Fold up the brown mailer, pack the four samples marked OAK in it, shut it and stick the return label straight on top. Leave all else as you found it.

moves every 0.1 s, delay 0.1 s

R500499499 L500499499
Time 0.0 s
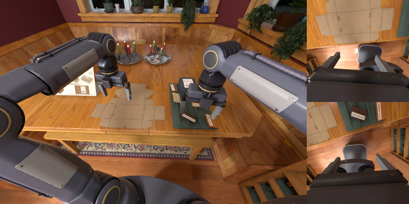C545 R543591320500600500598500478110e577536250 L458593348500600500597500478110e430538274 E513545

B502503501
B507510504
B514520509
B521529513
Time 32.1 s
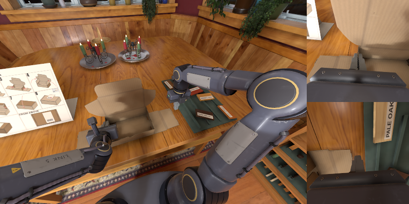C546 R532627357499600500595501532000e566540292 L442621328473548583595500531002e423535239 E483546

R497514500
R498514500
R497509499
R494504497
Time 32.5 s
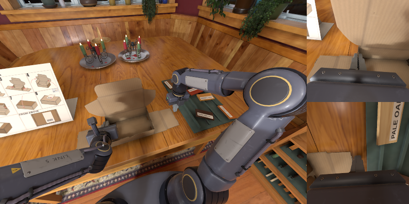C546 R532632357499600500595501531000e565541294 L442621328473548583595500531002e423535239 E483546

R490502496
R490498496
R494493498
R494486498499499504500
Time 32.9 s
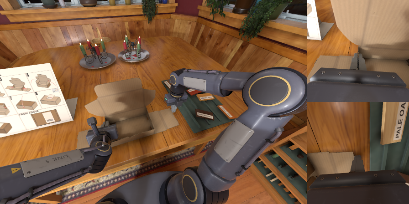C546 R529631356500600500595500531000e564541294 L442621328473548583595500531002e423535239 E483546

R493482498497499509500
R489480497495500514500
R484481494495500519500
R480488488497501524500 L498507501494500499500
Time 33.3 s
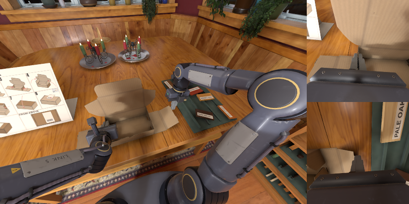C546 R527624355486599495594515531000e566540292 L442621328473548583595500531002e423535239 E483546

R477496481497502529540 L499504503491500497500
R475505478495502531540 L502503503493502497500
R475511478492500531540
R480507486493501529540
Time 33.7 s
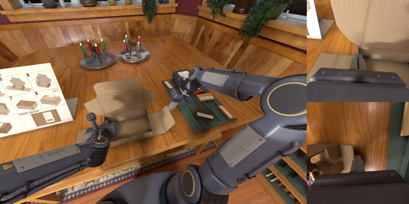C546 R519623348446584490580554526000e569539286 L442620329474554580595500531002e422536237 E483546

R485496492495502526540
R492496496497502516532
hold
R499499499
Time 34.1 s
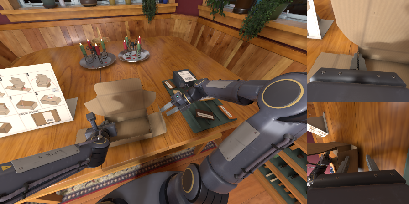C546 R514622345424564487561577520054e571541289 L442620329474554580595500531002e422536236 E483546

R497499499500500501500
R488496496499501506500
R479493494498502509500
R475492493500502504500
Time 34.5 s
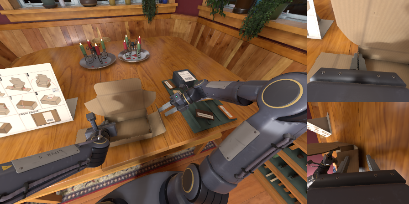C546 R511621344420559487556581519054e572541289 L442620329474554580595500531002e422536236 E483546

R475492493503502497500
R475490493506501486500
R476490493508501477500
R477491494511502473500
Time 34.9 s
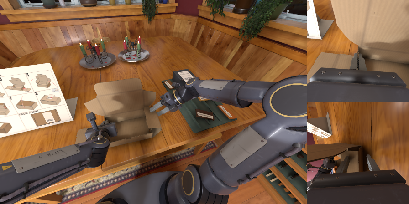C546 R500617342428568492566572522054e570539285 L442620329474554580595500531002e422536236 E483546

R479495496514503472500
R481501498517503472500
R481507496518502472496
R484516496519500470500
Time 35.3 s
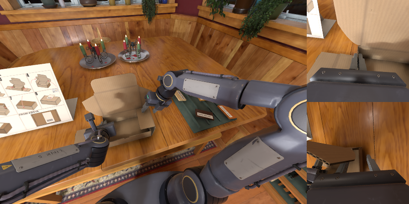C546 R492615341459590513589536529054e568538279 L440621329472555579594500533002e422536237 E483546

R495514503520501473488
R500517505520501485500
R504523506518501496479
R507527506515502500500
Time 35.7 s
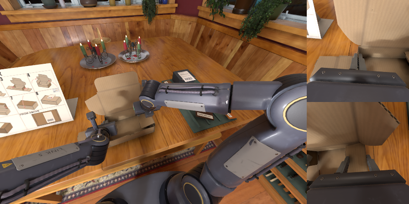C546 R489616341481589541594504534052e564537284 L441621330474556579595500531002e422536238 E483546

R509532506512503499471
R500501502499500500500 L500501502500500500500
R500501503494500498500
R499503502499500496503
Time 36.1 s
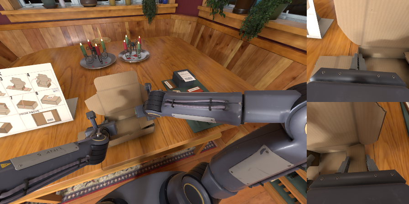C546 R488614341474583549593508535044e567537277 L441620330473556578595499533002e422535237 E483546

hold
R500503500
hold
hold
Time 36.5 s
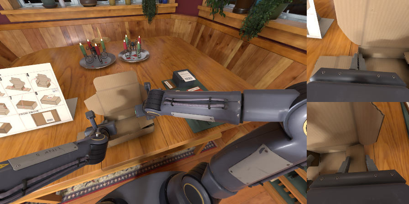C546 R488615341475583550593506535052e567537278 L441620330473556578595500532002e422536236 E483546

hold
hold
R500502500499501500500
hold
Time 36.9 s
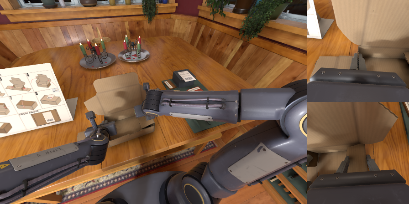C546 R488616341477583550593504535053e566537279 L441620329473556579595500532002e422536236 E483546

hold
R500502499499500500495
hold
hold
R500501500
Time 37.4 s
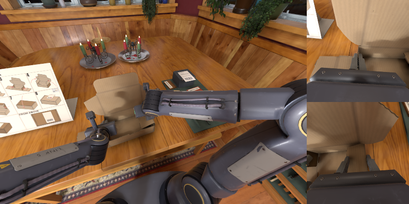C546 R488616341478584550594504535053e566537279 L441620329473556579595500532002e422536236 E483546

hold
hold
L502502501
L501504501
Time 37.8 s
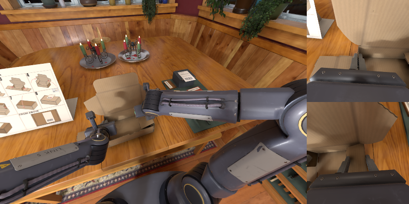C546 R489616341478584550594504535048e566537279 L441620330473556578595500532002e422536236 E483546

L500506500
hold
R499502500499500502500
R499502500495502506500
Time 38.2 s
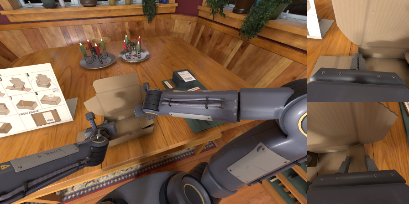C546 R488616341478584550594504535049e566537279 L441620329474555579595500532002e422536236 E483546

R499502501491503511500
R498502501490502515500
R498501500490500515500
R497501500494500510500
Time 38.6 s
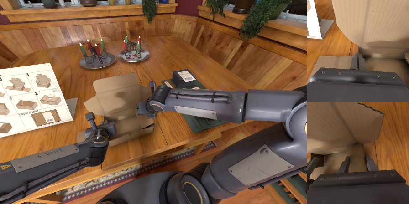C546 R489616341465584541592523531049e568537276 L441620329473555579595500532002e422536237 E483546

R497501500
R497501500499500502500
hold
hold
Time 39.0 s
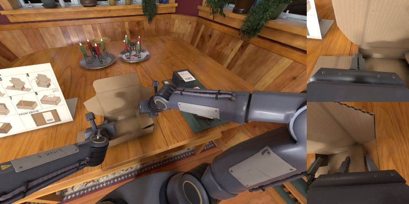C546 R489616341461583539591528530049e569537275 L441620329473555579595500532002e422536236 E483546

hold
hold
hold
hold
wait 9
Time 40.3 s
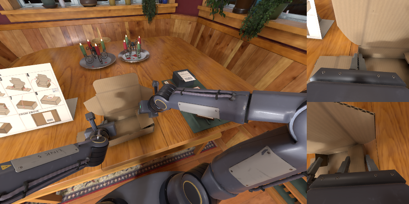C546 R489616341461583539591528530049e569537275 L441620329473555579595500532002e422536236 E483546

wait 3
R498501502499497502500 L500505503495501498500
R499501503499495502500 L500503505492501497500
R499501504 L499503506490502496500
L499503505490502496500
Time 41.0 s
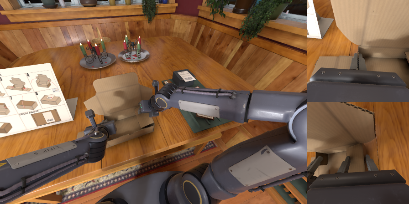C546 R488616342459583537590529534048e569537275 L441620330474559576595500532002e421536236 E483546

L500503504493501497500
R501501500 L500504502497500499500
hold
hold
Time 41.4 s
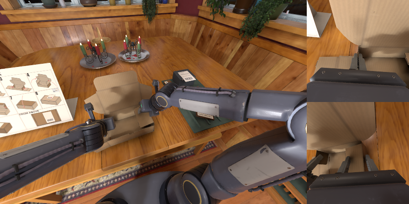C546 R488616342458583537589530534048e569537275 L440620331478567571595499531002e421536234 E483546

hold
R500502500501500498497 L501505501500501500500
R500504500503500495500 L501505500503501501500
R499506501504500493500 L501506499505501502500
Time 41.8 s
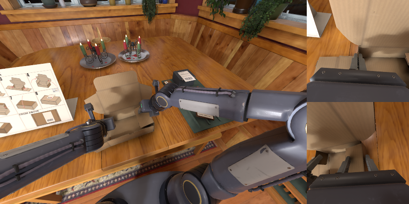C546 R489616342459583537589529534048e569537275 L440620331478566571595499531002e421536234 E483546

R499506501505500492500 L501506499505501502500
R498505501505500493497 L502506500504501502500
R499505501505500494500
R499506502505500495500
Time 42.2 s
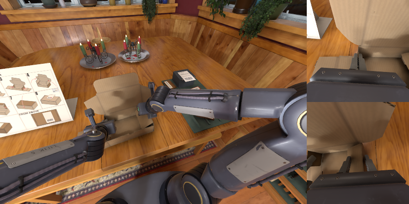C546 R488618343468584543592517535042e567537279 L441620330476558577595500530002e421536235 E483546

R499507502505500495500
R499506501505500495497
R499506501504500495500
R498507501502500495500
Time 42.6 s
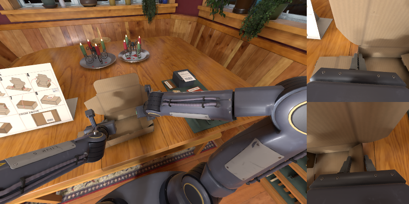C546 R488620343475583550593506536040e565537282 L441620330475558578595500530002e421536236 E483546

R499507502502500496500
R499506502502500497492
R500506502501500498500
R499507501
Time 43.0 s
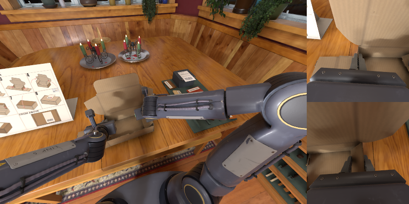C546 R489622344481582554593498536034e562537285 L441620330475558578595500530002e421536236 E483546

R500509502499500500490
R501509502
R499499500500500500500 L500500500500500500500
hold
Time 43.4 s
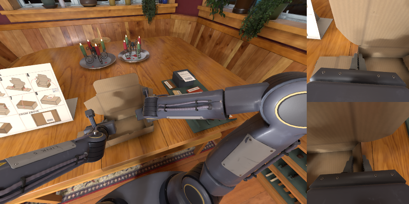C546 R489624345481582553593498536026e562537285 L440620331475558578595500531002e421536236 E483546

hold
hold
hold
hold
R501501500501500501491 L500503500
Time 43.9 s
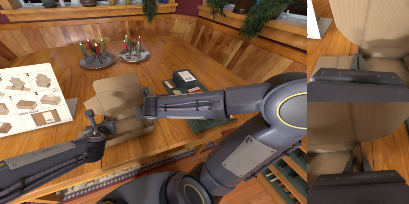C546 R489624344481583553593498536025e563537284 L440620330475558578595499531002e421536235 E483546

R503503501501500502490 L500505500
R504505502501500501490
R504506502 L500505500
R504507501500500499479
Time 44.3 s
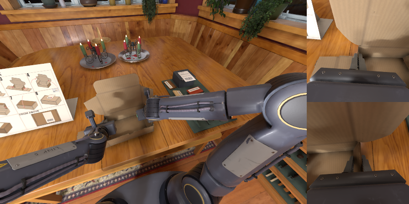C546 R490625345479581554593500537021e563537284 L441620330475557578595500530002e422536236 E483546

R502507501
R499506500499500500500 L500506499502500501500
L501507498505500502500
L501507498504501502500
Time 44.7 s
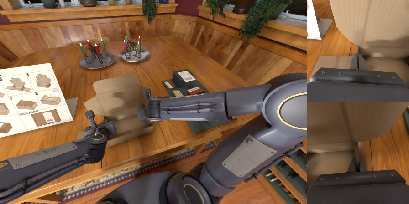C546 R491625346479581555593500537008e563537284 L440620330474556579595500531002e422536237 E483546

hold
hold
hold
hold
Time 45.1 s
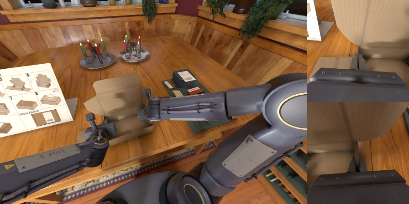C546 R491625346479581555593499536008e563537284 L440620330474552581595500531002e422536238 E483546

R499509499499500500509
R500513499
R501517500
R502520500
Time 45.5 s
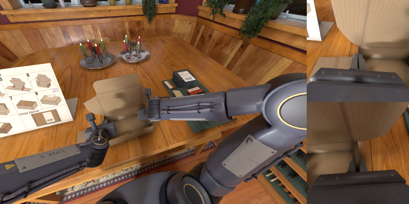C546 R491626346479581555593500536008e563537284 L440620331474552581595500531002e422536238 E483546

R502520501499500499509
R502514502 L501507498
R502513503
R502512503
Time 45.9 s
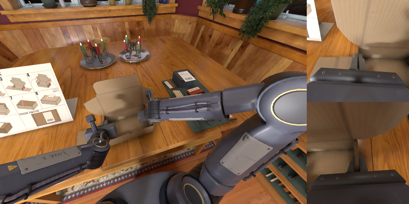C546 R491629345480583552593500536009e562537286 L441620330474550583595500530002e423536239 E483546

hold
hold
hold
hold
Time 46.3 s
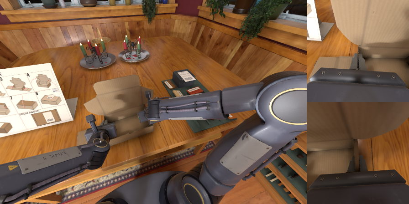C546 R491629345480584551593500536009e562537287 L441621330474550583595500530002e423536239 E483546

R502511504 L501507499497500499500
R502512504
hold
hold
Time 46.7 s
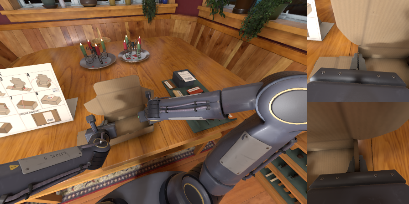C546 R491629345480584551593500536009e562537287 L441621330473550583595500531002e423536239 E483546

hold
L500506500
hold
hold
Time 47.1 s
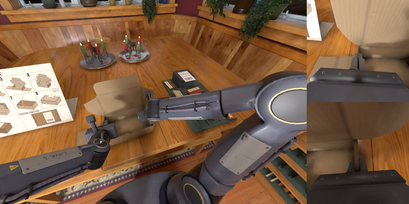C546 R491629345481584551593500536010e562537287 L441621330473550583595500531002e423536239 E483546

hold
hold
hold
hold
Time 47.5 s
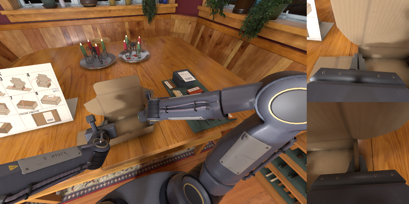C546 R491629345481584551593500536010e562537287 L441621330473550582595500531002e423536239 E483546

hold
hold
hold
hold
hold
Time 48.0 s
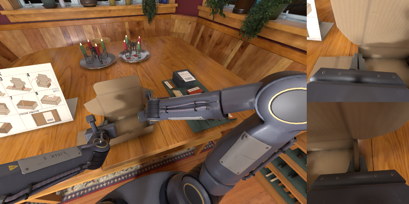C546 R491629345481584551593500536010e562537287 L441621330473550582595500531002e423536239 E483546

hold
hold
hold
hold
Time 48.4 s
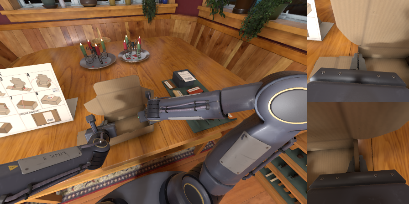C546 R491629345481584551593499536010e561537287 L441621330473550582595500531002e423536239 E483546

hold
hold
R503508504505500502510 L500504501494500498500
R503506503 L499501503492500497522
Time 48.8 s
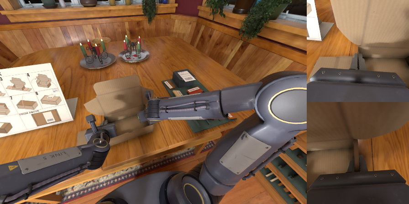C546 R491629345481584551593500536010e561537287 L441621330474551582595500531002e423536239 E483546

R503505503 L500501502494501498500
hold
hold
R504506503504500501490
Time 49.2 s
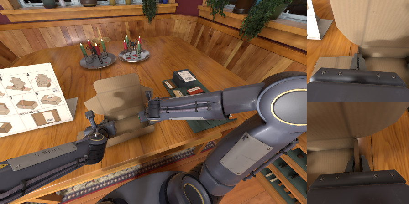C546 R492629345480583551593500536020e562537286 L441620330475556579595500530006e422536236 E483546

hold
L500496499499500500516
L502476492498501501500
R503507502503500500495 L505458483495502502518
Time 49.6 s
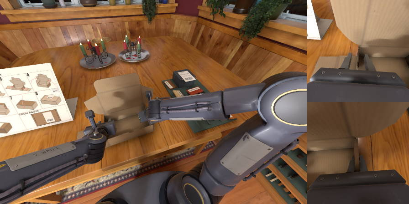C546 R492629345480583552593500537010e562537286 L441619330475557578595501530040e422536235 E483546

R503507502503500500495 L506465479488507505500
R503507502503500501495 L505481480480511508500
L505487480476513510500
L506492478471517512500
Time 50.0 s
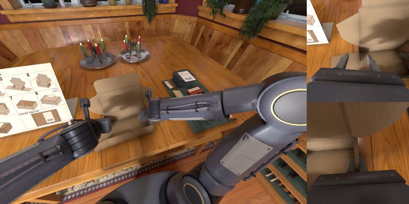C546 R492629345480583552593500537009e562537286 L443606321478571567598514517056e415540220 E483546

L507496476466521514500
L506500474464524514500
L505502471465526512500
L503504466471532506500
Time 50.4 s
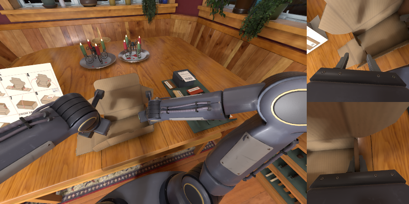C546 R492629345480583552593500536009e562537286 L445604310479592533591531473056e417538224 E483546

L500506463477537499500
L497510462487538489500
L496513464495538479500
L496522469500532476500e481522456
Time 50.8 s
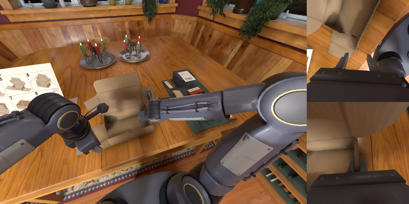C546 R492629345480583552593500536009e562537286 L445607294500599514563511423056e414540218 E483546

L498532476502525480500e486518471
L499525485501516487500
L500509494
L500501500500501500500
